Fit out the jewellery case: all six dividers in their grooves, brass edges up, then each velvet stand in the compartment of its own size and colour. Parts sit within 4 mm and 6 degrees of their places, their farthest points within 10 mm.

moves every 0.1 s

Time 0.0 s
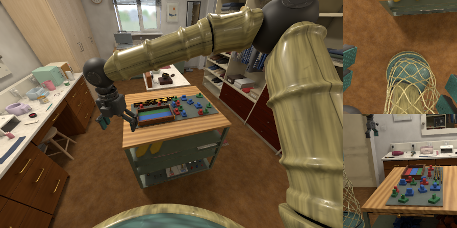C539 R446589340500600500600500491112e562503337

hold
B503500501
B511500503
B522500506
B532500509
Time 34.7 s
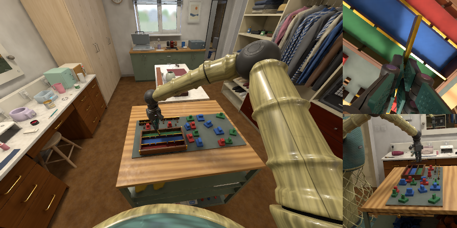C539 R470644395499600504409501458004e565526349

R477511467501529501500
R478514467501524500500e467483493
R484515476501514500500
R492514487501505500500
R497509496
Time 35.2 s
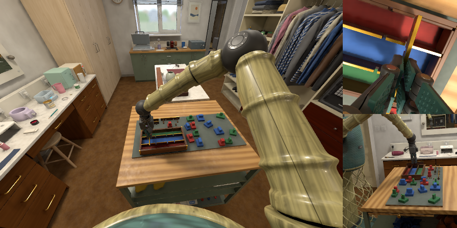C539 R462651382500600506401501486004e552520347

R500503500
hold
hold
hold
hold
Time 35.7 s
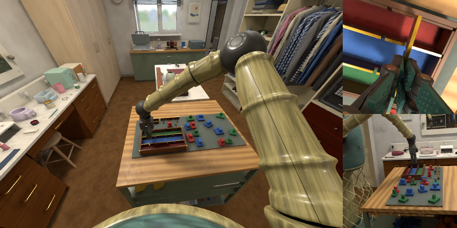C539 R462651383500600506401501486004e551521347

hold
hold
R500500500
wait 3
R500501499
R500503498
R499504499501500500500
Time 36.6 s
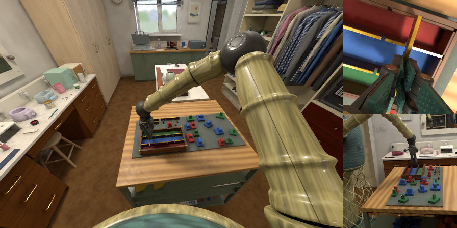C539 R462652382500600506401501486004e551521347

R499503500
R500504499
R500505499
R500505499
R500503498
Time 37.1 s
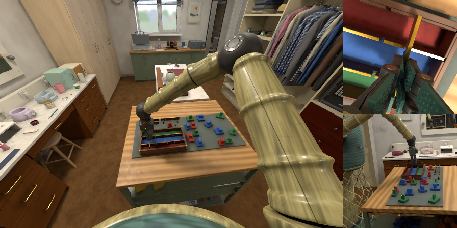C539 R462654382500600507401501486004e550522347

R500503498499500500500
R500503498498500500500
R500504499497500499500
R500505500496500499500
R500504500496500499500
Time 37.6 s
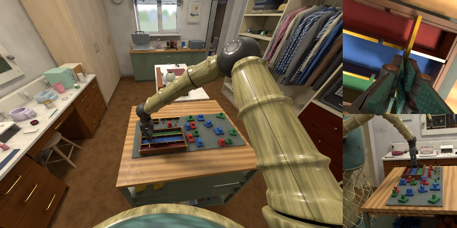C539 R462656382501600502401501486004e551525349

R500503500
R500502500
R500501500
hold
hold
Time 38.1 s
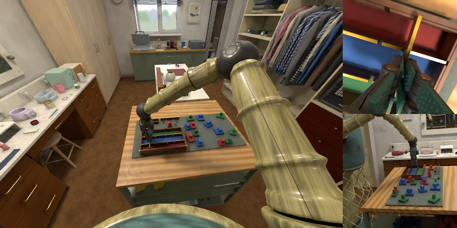C539 R462657382501600501401501486004e551527350

R500505500
R500509500
R500512500
R500512501
R500511500
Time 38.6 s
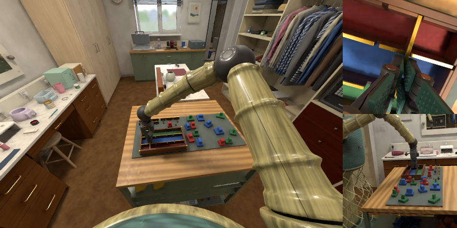C539 R462663383501600501401501486004e549530351

R500507500
hold
hold
R500503499501500500510
hold
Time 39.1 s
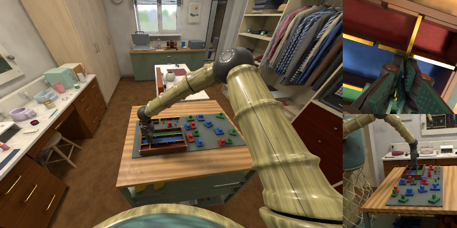C539 R462664382501600500401501486010e549531351

hold
hold
R500498500
R500491500
R500482502
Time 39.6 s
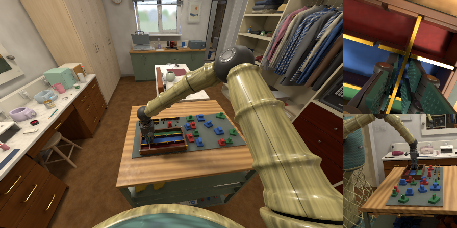C539 R462661382501600501401501486016e549530351

R499472506
R498466512500498500500
R495468525500490500500
R493474535500481500512
R492484537499474500500
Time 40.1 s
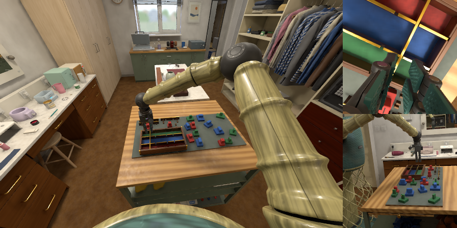C539 R460646394501600501405501467028e554528350

R493491535500469500500e499521508
R493495533500467500500e497523508
R492496532500467500500e494524508
R493499533500467500500
R493501533501467500500
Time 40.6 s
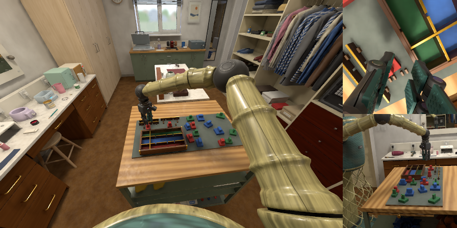C539 R456644412501600500441500419028e552541355

R494503533501467501500
R493504533501467501500
R493506532500468500500
R492509532501468499500
R492514534501472500500
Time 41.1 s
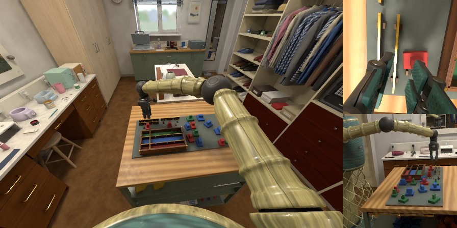C539 R452647430501600500498500400028e544556357

R492518533501478500500
R495519524501487500500
R497516513501495500500
R499509504
hold
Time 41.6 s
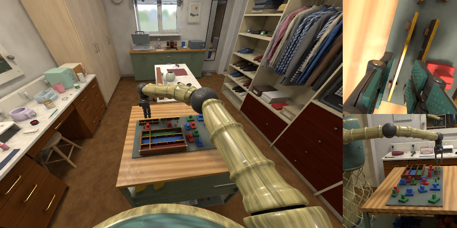C539 R451655439500600500513500401028e534569358

hold
hold
hold
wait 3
R500504499500500500489
R500508499
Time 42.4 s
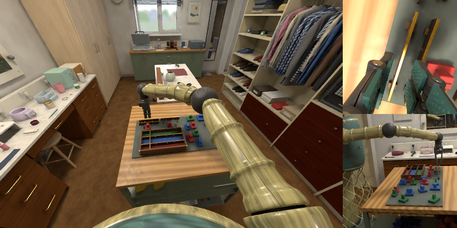C539 R451655439500600501513500401023e534569358

R501511500
R501513500
R500514500
R499514500
R500513500
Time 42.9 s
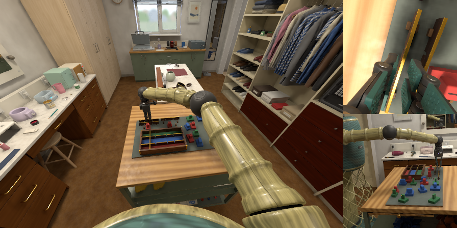C539 R451662439500600500513500401017e533573358

R500511500
R500507500
R500505499
hold
hold
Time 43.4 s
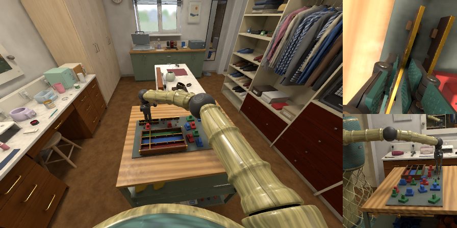C539 R451666439500600500513500401017e533576358

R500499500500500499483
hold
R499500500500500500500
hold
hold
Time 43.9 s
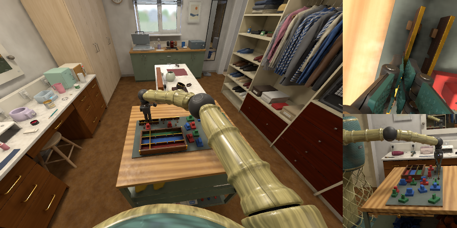C539 R451666439501600500513500401004e532576358

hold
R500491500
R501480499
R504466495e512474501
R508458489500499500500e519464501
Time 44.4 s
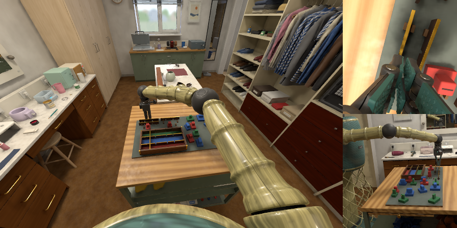C539 R452656437501600501513501401000e535570358

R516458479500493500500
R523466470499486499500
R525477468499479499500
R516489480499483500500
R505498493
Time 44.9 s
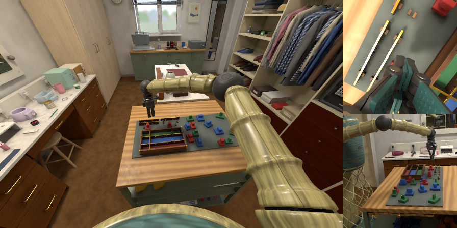C539 R461643426501600502537502407000e553553358

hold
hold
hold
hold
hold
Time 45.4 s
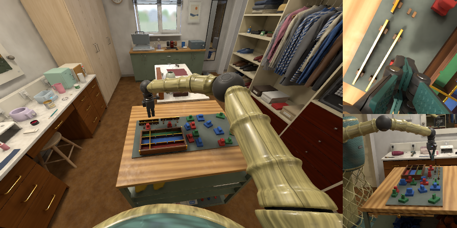C539 R461643425501600501537501407000e554553358

R498495502500500500528
R495489506500502500500
R488488515500507500500
R482494523500512500500
R480505526500515500500
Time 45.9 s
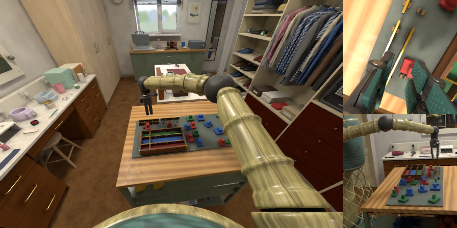C539 R455639433501600500526500403028e546555358

R482515523500514500500
R488527516501510500500
R494533509501505500500
R498530503
R500521501
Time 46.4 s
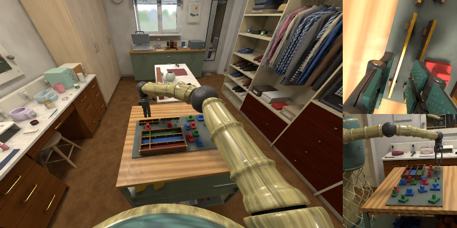C539 R451653439501600500513500401028e534567357

R500510499
hold
hold
R500500500
R500501500500500500489
R500504500
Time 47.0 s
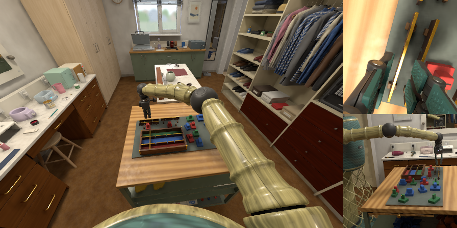C539 R451655439501600501513500401028e534568357

R500507500
R500511500
R500513500
R500514499
R500514500
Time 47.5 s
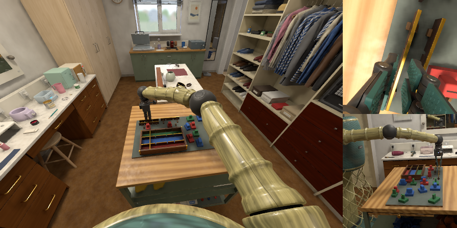C539 R451660439501600500513500401017e533572357

R500513500
R500511500
R500507500
R500504500
hold
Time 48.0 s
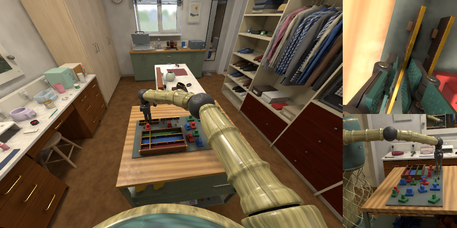C539 R451666439501600500513500401017e532576357

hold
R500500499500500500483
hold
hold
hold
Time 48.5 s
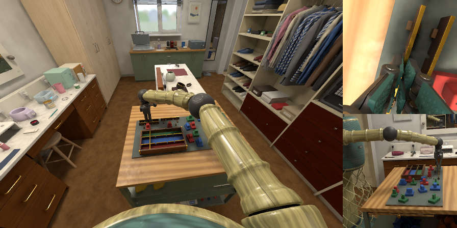C539 R451666439501600500513500401004e532576357

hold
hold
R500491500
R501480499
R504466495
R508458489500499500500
